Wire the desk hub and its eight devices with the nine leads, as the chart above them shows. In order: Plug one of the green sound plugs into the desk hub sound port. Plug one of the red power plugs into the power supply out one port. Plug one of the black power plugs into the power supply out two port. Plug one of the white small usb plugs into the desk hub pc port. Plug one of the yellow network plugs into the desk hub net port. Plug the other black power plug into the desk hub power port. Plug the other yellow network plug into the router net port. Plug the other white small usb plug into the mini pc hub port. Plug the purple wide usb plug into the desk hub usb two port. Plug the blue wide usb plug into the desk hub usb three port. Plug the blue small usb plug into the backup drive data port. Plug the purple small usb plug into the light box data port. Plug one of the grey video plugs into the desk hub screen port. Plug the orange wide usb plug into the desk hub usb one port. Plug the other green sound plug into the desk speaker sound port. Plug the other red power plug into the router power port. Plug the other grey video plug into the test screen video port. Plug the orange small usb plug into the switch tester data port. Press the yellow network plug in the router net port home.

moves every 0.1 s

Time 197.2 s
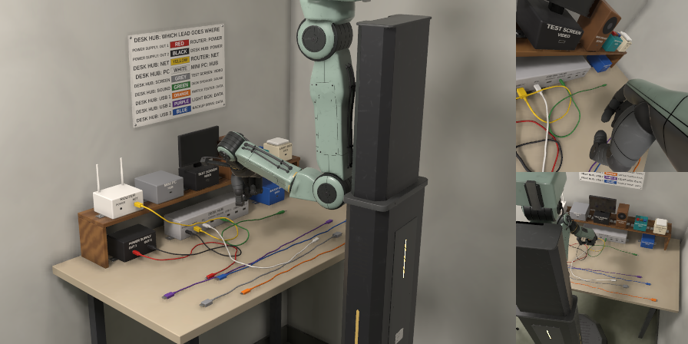C519 R486714784503600501537498593008t522537629i524576631m508552590r487548579e548673708

R514511507501518503500
R514511506502518503500
R515511506502518503500
R516511505502518502500
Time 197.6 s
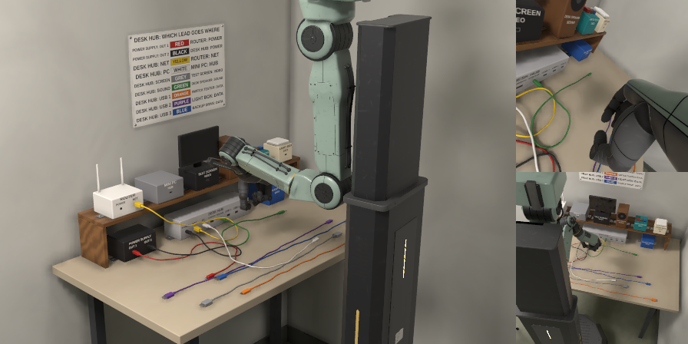C519 R492719787499600503562499579008t522537629i524576631m508552590r487548579e547673708

R516510505503517502500
R516511504503517502500
R516511504502518502500
R517511504503518502500
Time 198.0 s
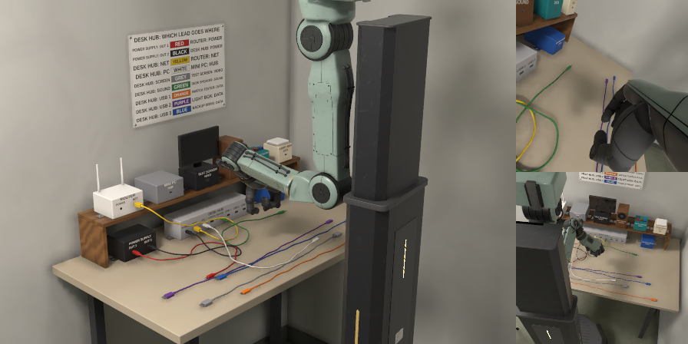C519 R499724789496600508581499559008t522537629i524576631m508552590r487548579e545673708

R517511503503517502500
R517511502503517502500
R518511502503518501500
R519511502503518501500
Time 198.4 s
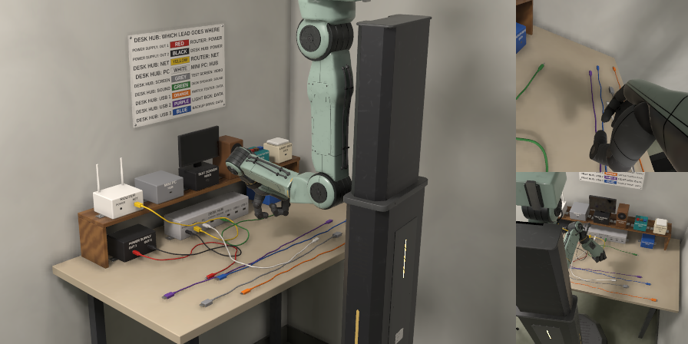C519 R507729790496599513594499535008t522537629i524576631m508552590r487548579e545673709

R519511502504518501500
R519511501504517501500
R521511499503517500500
R522511499503518500500
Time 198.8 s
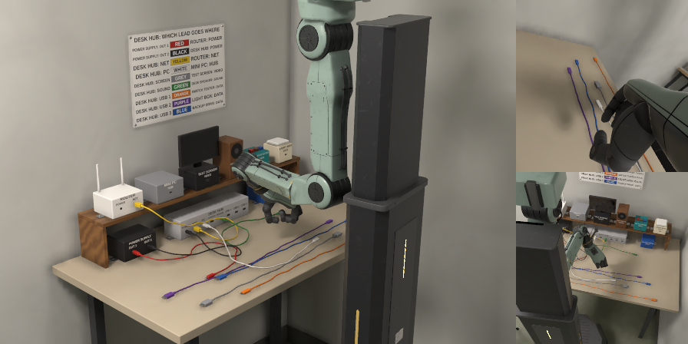C519 R517734791499598519600499508008t522537629i524576631m508552590r487548579e544674709

R522511499504518500500
R522511498504518500500
R523511498504518499500
R523511498503517499500
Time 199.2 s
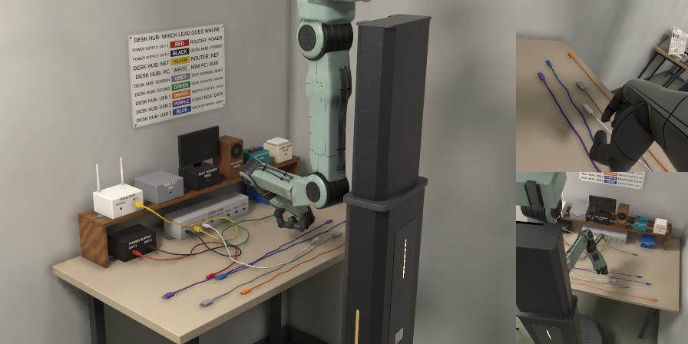C519 R527739790505597525598500481008t522537629i524576631m508552590r487548579e543674709

R523511497503517499500
R522511498503517499500
R519509499503515499500
R514506499502511499500
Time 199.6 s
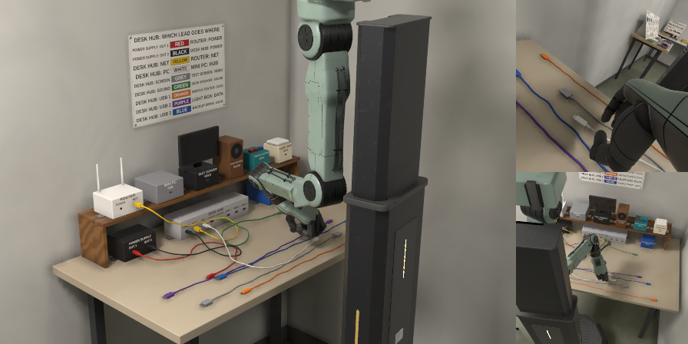C519 R536744790512595527591500458008t522537629i524576631m508552590r487548579e541674710

R507503499501506499500
hold
R500500500
hold
R501501501
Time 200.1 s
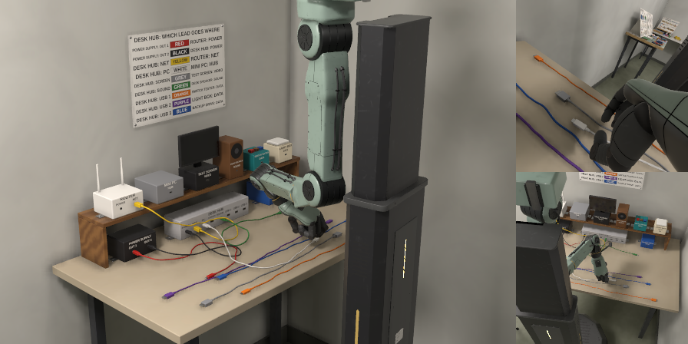C519 R537744790514595527589500455008t522537629i524576631m508552590r487548579e541674711

R506507507500504500500
R510514514501507500500
R509517514500507500500
R507517510500505499500
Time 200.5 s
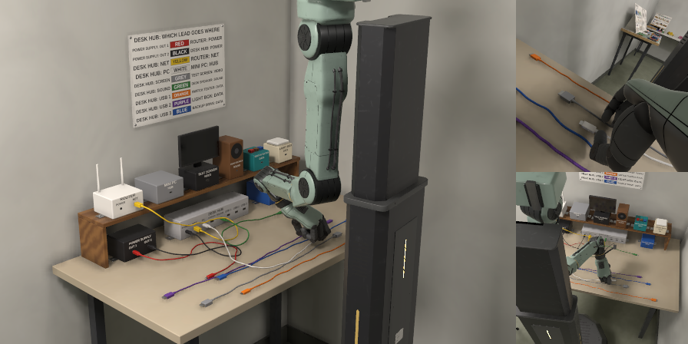C519 R541750794516595526585500448008t522537629i524576631m508552590r487548579e538674716

R504515506
R501512501500501500500
R500507499
hold
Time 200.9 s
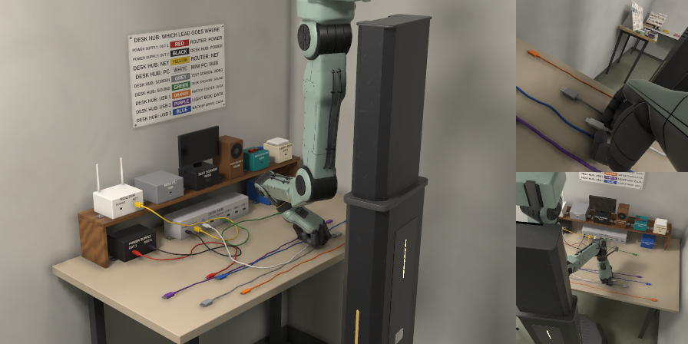C519 R542754796517595526584500446007t523537628i524576630m508552590r487548579e536673720

hold
Rt499502501i500497501
Rt499504501i500496501
R501506500
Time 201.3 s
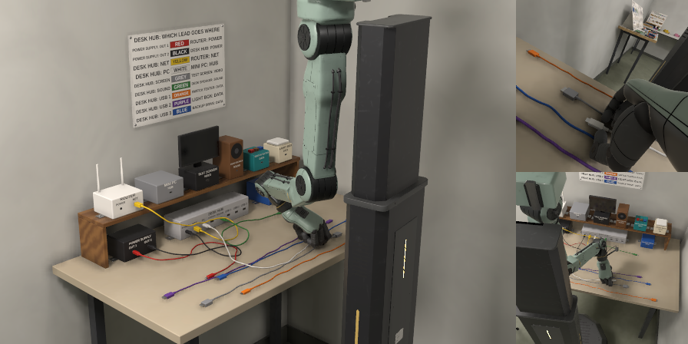C519 R542754796517595526584500446006t523538628i524574630m508552590r487548579e536674719

R501506500i501496501
Ri501496501
Rt500502501i501495500
Rt500497501i500495500
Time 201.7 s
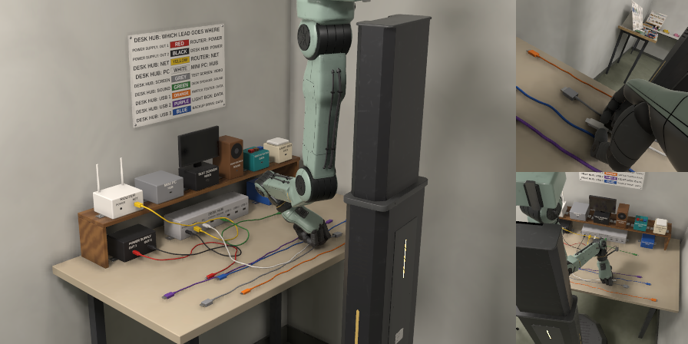C519 R542754796517595526584500445002t523540628i525571630m508552590r487548579e536674720

R501506499i500495500
Rt500502500i500497499
Rt501513495i502490494m500500497r500501497
Rt502521491i503483489m500499496r500500496
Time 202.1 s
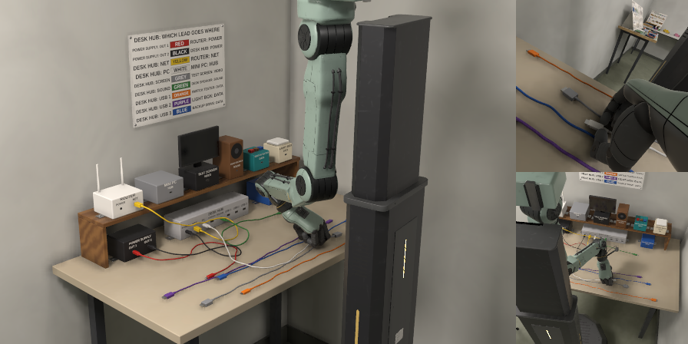C519 R542754796517595526584500446001t523540627i525567629m508553589r486549579e536674720

Rt503523489i504481488
R501501499m500500496r500500497
R501494499i503480487m500500496r500500497
R501488499t502523488i504479486m500500496r500500497
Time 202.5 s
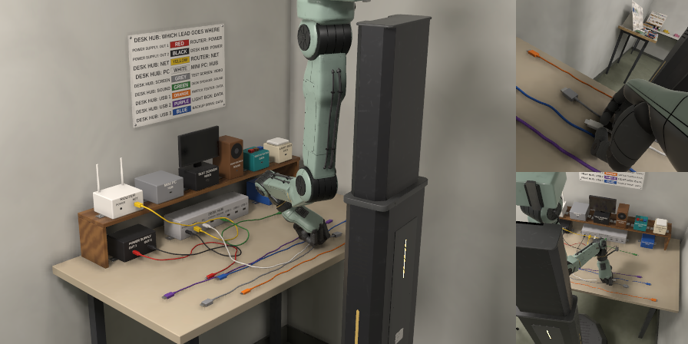C519 R542753796517595526584500446000t523542628i525568630m508552583r486549574e536674719

R500485499t502521489i504479487m500500496r500501497
R500488500t502517491i503483489m500500496r500501497
R500495500t502513494i502486492m500500496r500501497
Rt502510495i502489493m500500497r500501497
